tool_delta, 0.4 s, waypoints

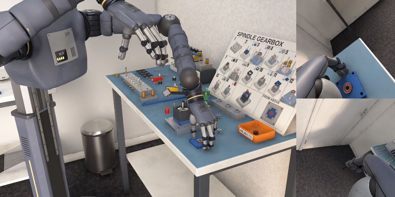R -25 191 729, 0 100 0, 87 0 -49, 96, tips 15 -12 123, 21 106 124, 4 106 125, -13 107 122, -28 104 102. L 154 561 949, -1 100 0, -39 0 92, 70, tips 15 -4 125, 24 -89 125, 6 -89 125, -10 -40 66, -21 -40 59. Base. Camera 575, -2 38 92, 100 5 0

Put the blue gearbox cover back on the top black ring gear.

R500500500 L500501502500500500493t500497500i500505500m500504500r500500500l500500500 B500500500
